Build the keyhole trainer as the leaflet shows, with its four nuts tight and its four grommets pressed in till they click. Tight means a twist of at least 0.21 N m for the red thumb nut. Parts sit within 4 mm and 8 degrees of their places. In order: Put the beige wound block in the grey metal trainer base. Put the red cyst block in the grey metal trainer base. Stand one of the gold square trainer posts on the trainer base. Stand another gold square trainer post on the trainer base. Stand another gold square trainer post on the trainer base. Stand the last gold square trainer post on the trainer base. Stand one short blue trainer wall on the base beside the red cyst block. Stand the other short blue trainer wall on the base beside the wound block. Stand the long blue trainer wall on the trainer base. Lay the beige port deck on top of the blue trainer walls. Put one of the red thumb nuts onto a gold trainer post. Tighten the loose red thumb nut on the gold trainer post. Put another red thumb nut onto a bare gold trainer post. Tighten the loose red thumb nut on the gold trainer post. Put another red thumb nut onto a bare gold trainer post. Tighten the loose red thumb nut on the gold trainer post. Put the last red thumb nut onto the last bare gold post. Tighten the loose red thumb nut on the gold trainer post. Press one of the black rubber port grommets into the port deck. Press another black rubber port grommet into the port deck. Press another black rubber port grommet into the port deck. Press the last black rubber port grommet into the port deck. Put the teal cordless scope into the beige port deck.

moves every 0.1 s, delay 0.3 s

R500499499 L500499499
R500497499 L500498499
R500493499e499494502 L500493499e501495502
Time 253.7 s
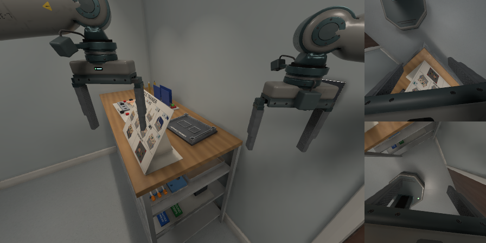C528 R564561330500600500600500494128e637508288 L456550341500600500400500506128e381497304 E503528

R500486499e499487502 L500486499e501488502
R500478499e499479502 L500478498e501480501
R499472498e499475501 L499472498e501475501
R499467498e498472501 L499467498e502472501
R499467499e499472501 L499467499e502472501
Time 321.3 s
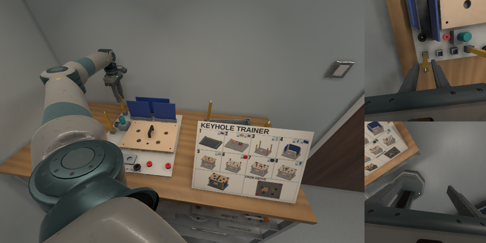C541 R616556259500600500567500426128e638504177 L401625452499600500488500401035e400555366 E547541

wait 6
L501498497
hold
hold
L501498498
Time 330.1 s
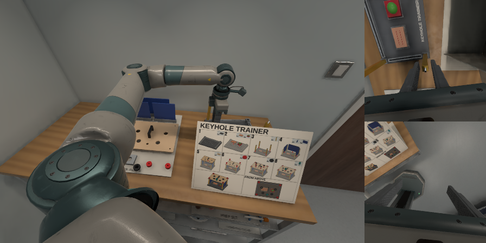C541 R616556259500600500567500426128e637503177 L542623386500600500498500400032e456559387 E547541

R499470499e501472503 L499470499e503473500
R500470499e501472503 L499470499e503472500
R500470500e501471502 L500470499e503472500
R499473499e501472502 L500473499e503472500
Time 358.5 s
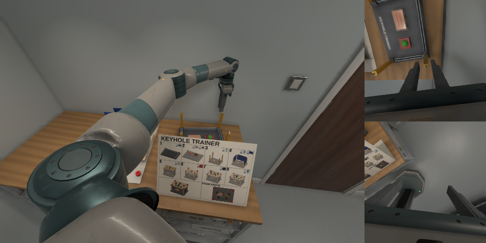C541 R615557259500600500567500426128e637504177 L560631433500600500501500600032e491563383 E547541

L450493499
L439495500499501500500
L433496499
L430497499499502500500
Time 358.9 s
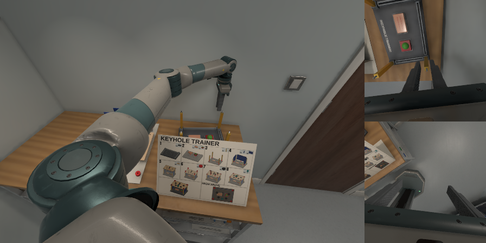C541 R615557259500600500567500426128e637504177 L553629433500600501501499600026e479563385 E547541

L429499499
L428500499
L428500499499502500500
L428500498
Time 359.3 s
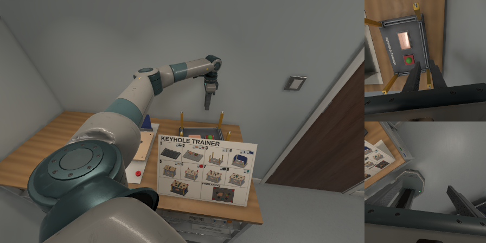C541 R616557259500600500567500426128e638504177 L533629434501600501503499600026e458563386 E547541

L429501498500502501500
L429501499
L429502499500502500500
L429502499
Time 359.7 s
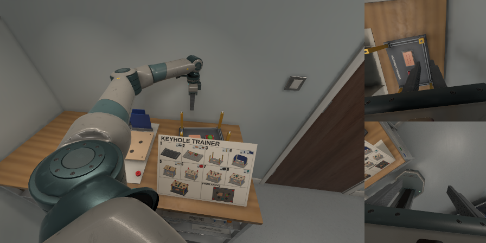C541 R616557259500600500567500426128e638504177 L510629434501600501505499600026e438562383 E547541

L429502499499502500500
L429502498
L429503499500502501500
L429503498
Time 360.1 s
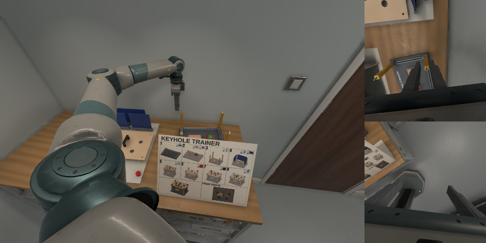C541 R616557259500600500567500426128e638504177 L488630434501600501507499600026e420561378 E547541

L429504499
L429504499500501500500
L429505499500501500500
L432506499
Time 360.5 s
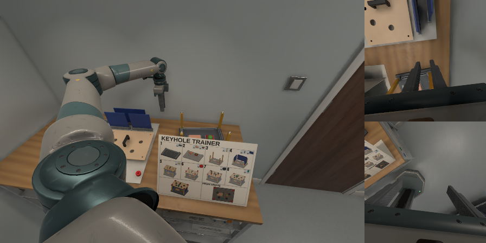C541 R616557259500600500567500426128e638504177 L465632435500600501508499600026e406558370 E547541

L437507499500501500500
L448508499
L461509499
L476507499
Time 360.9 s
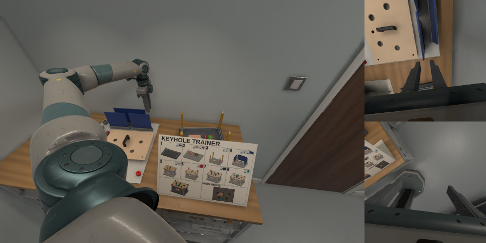C541 R616557259500600500567500426128e638504177 L443634435500600500509500600026e396554363 E547541

hold
hold
hold
hold
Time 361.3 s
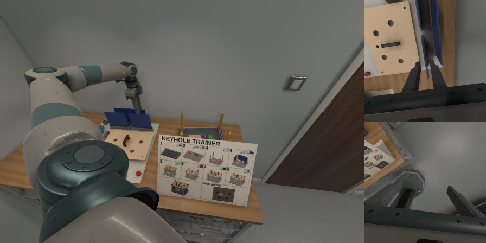C541 R616557259500600500567500426128e638504177 L431637435500600500510500599026e393553360 E547541

L500501499
L500506500
L500513500500500501500
L500518499
L500518499
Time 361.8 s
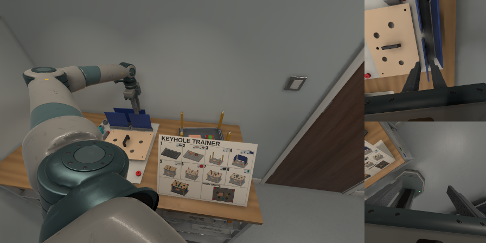C541 R616557259500600500567500426128e638504177 L430638435500600500510500599026e393553360 E547541

L500516499
L500513498
L500512498
L500509498
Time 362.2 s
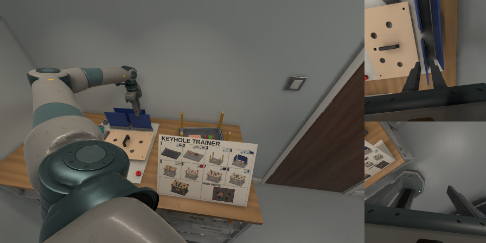C541 R616557259500600500567500426128e638504177 L430643436499600500510500599026e394554362 E547541

L500505499
L500502499
hold
hold
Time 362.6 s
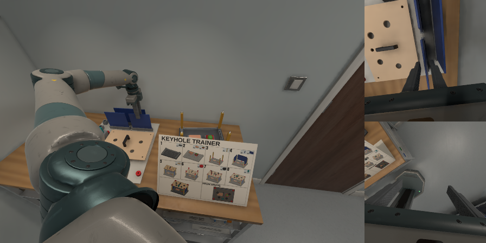C541 R616557259500600500567500426128e638504177 L430647435499600500510500599026e395555362 E547541

L500499498501500500474
hold
hold
L500498499500500500500
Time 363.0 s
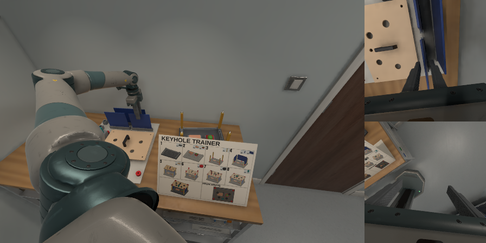C541 R616557259500600500567500426128e638504177 L431648436499600500510500599021e395555362 E547541

hold
hold
hold
hold
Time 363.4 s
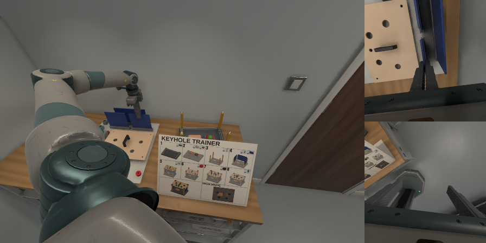C541 R616557259500600500567500426128e638504178 L430648436499600501510500599004e395555362 E547541

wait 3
L500498498
hold
hold
L500488498
L500477498
L503467497
L509462493500502500500
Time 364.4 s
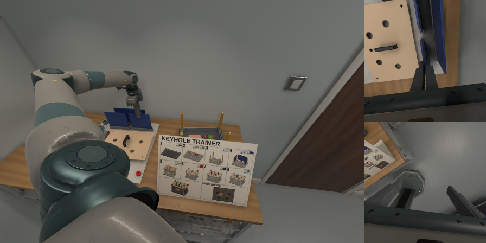C541 R616557259500600500567500426128e638504177 L431648435499600500510500599004e395554362 E547541

L524464486500506500500
L539468479500510500500
L554475475500516500500
L563481472499521500500
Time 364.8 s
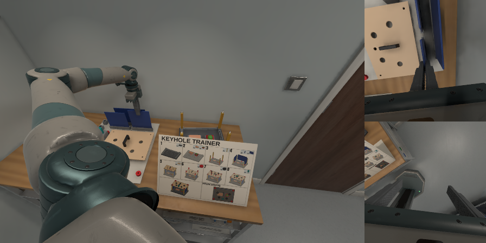C541 R616557259500600500567500426128e638504177 L432638435499600501511499599004e393552360 E547541

L568487472499524500500
L570490472499526500500
L571493474500527499500
Re500500501 L572494476500527499500e534510524
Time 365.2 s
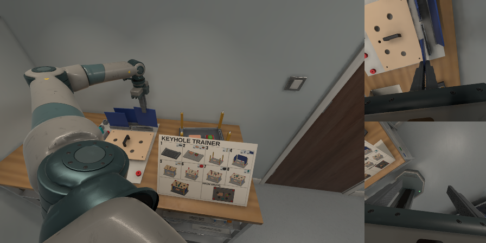C541 R616557259500600500567500426128e638504178 L449631427499600501529500596004e395553363 E547541

L573496478500526499500
L574497479500526500500
L573497481500526500500
L569499483500525500500
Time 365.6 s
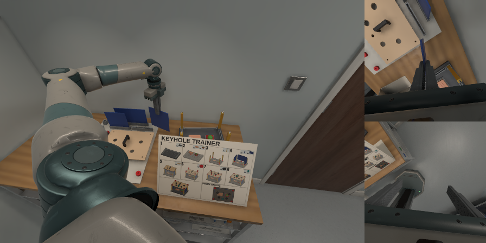C541 R616557259500600500567500426128e638504177 L471629419499600500555500584004e404557369 E547541

L558499487500521499500
L545499490500516499500
L528499493500510500500
hold
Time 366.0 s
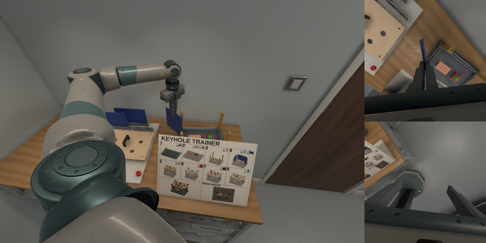C541 R616557259500600500567500426128e638504177 L494629414499600500576500565004e419560377 E547541

hold
hold
hold
hold
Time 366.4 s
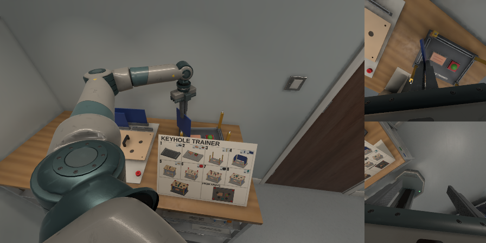C541 R616557259500600500567500426128e638504177 L503629412499600500583500556004e424561379 E547541

hold
hold
L500499499
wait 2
Le502497501
Le501493501
Le503488502
Le503487502
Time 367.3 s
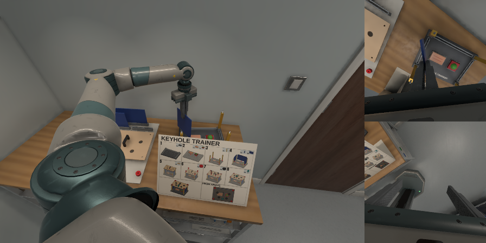C541 R616557259500600500567500426128e638504177 L503629412499600500583500556004e425561380 E547541

Le503486502
Le502485502
Le502486502
hold
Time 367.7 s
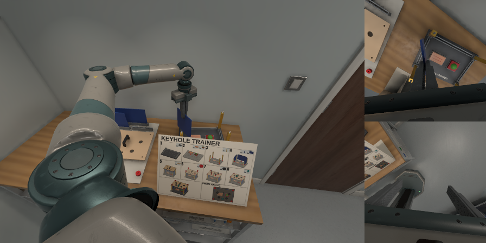C541 R616557259500600500567500426128e638504177 L504629412499600500583500555004e425557380 E547541

hold
hold
hold
hold
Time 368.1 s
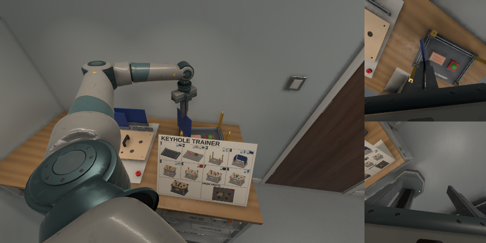C541 R616557259500600500567500426128e638504177 L503629412499600500583500556004e425554380 E547541

L508495498500501500500
L518492498500503500500
L535493498500508500500
Re501502502 L549496498500513500500e546496514
L561501498500518500500
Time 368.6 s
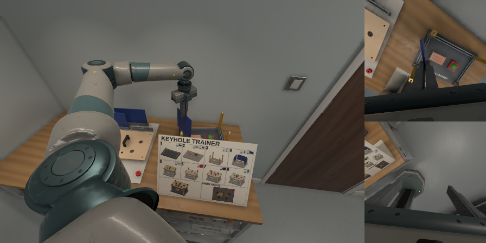C541 R616557259500600500567500426128e638504177 L505629412500600500583500555004e427554380 E547541

L567504498501521500500
L570507497501522499500
L570509496501523499500
L570510496501523499500
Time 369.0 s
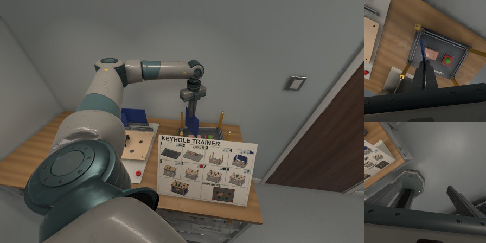C541 R616557259500600500567500426128e638504177 L520628412499600500591501542004e443553385 E547541

L570512497500522499500
L567514497500521500500
L563516497501518500500
L551517498501512499500
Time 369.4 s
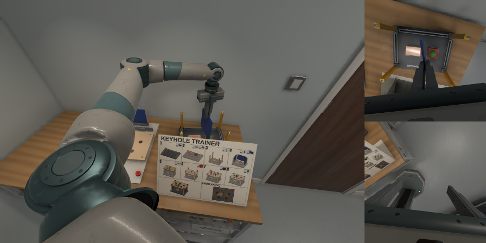C541 R616557259500600500567500426128e638504177 L542631411500600500598500518004e464555387 E547541

L537516498
L520511499
hold
L502502499
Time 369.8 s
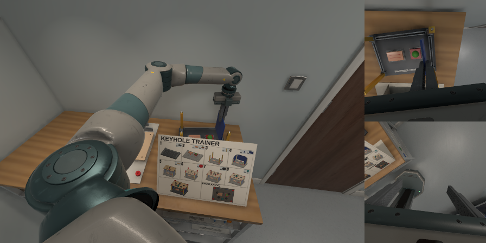C541 R615557259500600500567500426128e637504177 L561637411499600500600501500004e482558385 E547541

hold
hold
hold
L499500500
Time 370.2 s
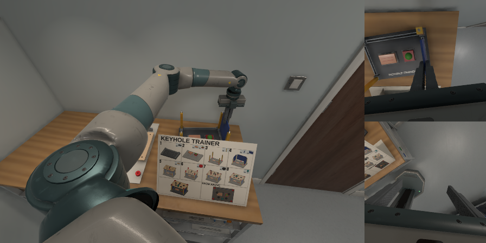C541 R615557259500600500567500426128e637504177 L565639411500600500600500499004e484559384 E547541

L498502500500501501500
L497504500
L498506500
L499507500500500500500
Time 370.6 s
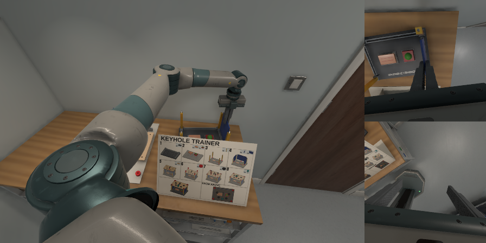C541 R616557259500600500567500426128e637504177 L565640411500600500600500499004e484560384 E547541

L499508499
L499508499
L499508499
L499508499
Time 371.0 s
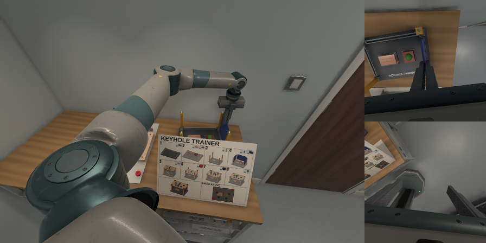C541 R616557259500600500567500426128e637504177 L565642411499600500600501498004e485561384 E547541

L499507499
hold
hold
hold
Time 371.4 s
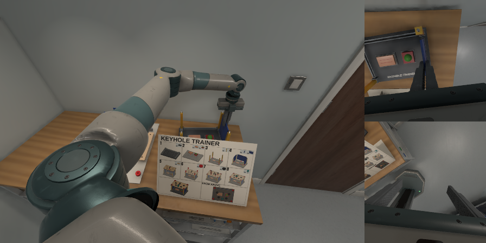C541 R616557259500600500567500426128e637504177 L565645411499600500600501499004e485562384 E547541

hold
L499500499500500500510
L499500499500500500509
hold
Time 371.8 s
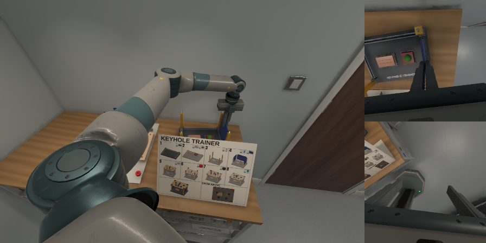C541 R616557259500600500567500426128e637504177 L565646411499600500600501499004e485563384 E547541

hold
hold
hold
hold
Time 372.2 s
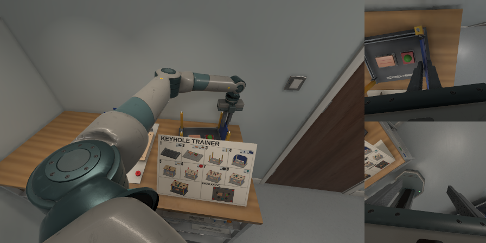C541 R616557259500600500567500426128e637504177 L565646411499600500600501498013e485563384 E547541

hold
hold
hold
hold
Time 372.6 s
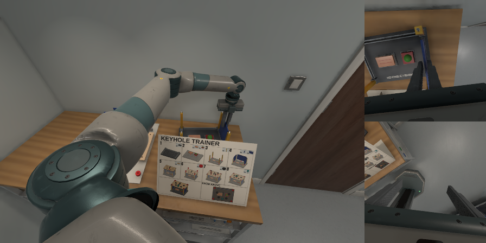C541 R616557259500600500567500426128e637504177 L565646411499600500600501499013e485563384 E547541

L499489499
L499479499e501488500
L498469500
L494465500
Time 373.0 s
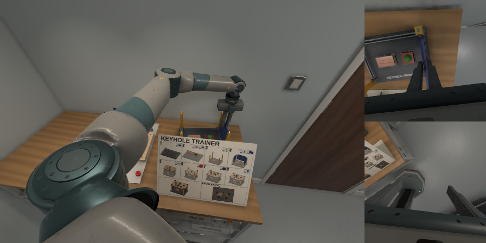C541 R616557259500600500567500426128e637504177 L565646411499600500600501498013e485562384 E547541

L481468502500498500500
L466474504499497500500
L449482507499493500500
L437488509500489500500
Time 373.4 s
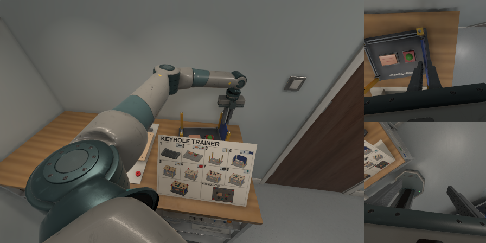C541 R615558259500600500567500426128e637504177 L564637411500600500600500499013e482557385 E547541

L430492511500484500500
L427494511500481500513
L426496510499480500500
L427498510499479500500
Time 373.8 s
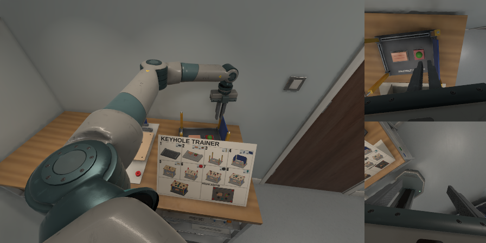C541 R615558259500600500567500426128e637504177 L548632414500600500600500507013e465555387 E547541

L427499510500479500500
L427500510500479501500
L426500510500479501500
L426500510500479501500
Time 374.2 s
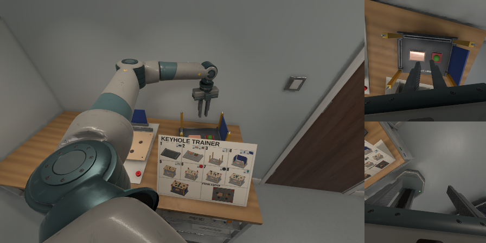C541 R616558259500600500567500426128e638504177 L525631418500600500596500529026e444555385 E547541

L426500511500479500500
L427501510500479500500
L427501510500479500500
L427502510500479500500
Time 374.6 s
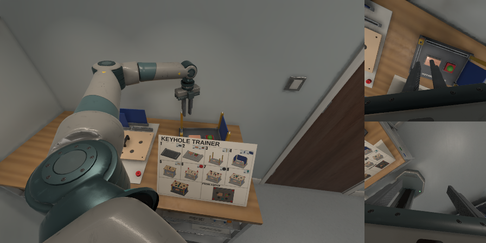C541 R616558259500600500567500426128e638504177 L502631422500600500586500550026e425555380 E547541

L427501511500479501500
L427502511500480501500
L427502510500480501500
L427502510500479500500
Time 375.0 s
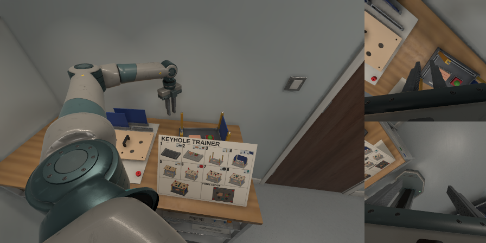C541 R616558259500600500567500426128e638504177 L479632426500600500572500569026e410555373 E547541

L427501510500479500500
L427502510500479500500
L427502510500479501500e477501481
L427502510501479501500e479502482
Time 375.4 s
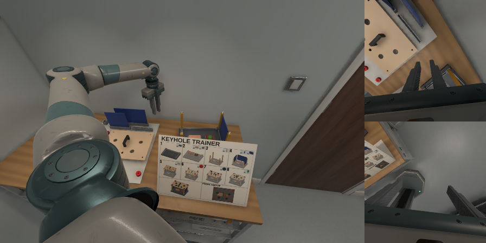C541 R616558259500600500567500426128e638505177 L456633430500600500555500584026e399555365 E547541

Re500503502 L427502510501479501500e482503484
L427502510501480500500e486501486
L427502510500482500500e490501490
L427503510500485500500e494500493
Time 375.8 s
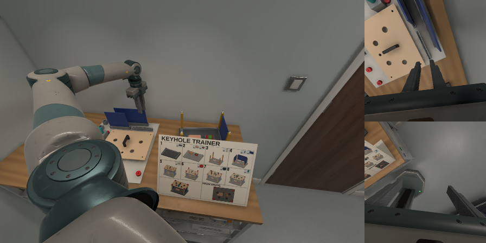C541 R616557259500600500567500426128e638504178 L432634434500600500534500594026e391554359 E547541

L429503510500489501500e498501497
L433502509e501501500
L443501507501497501500e503501502
L456501505e504501503
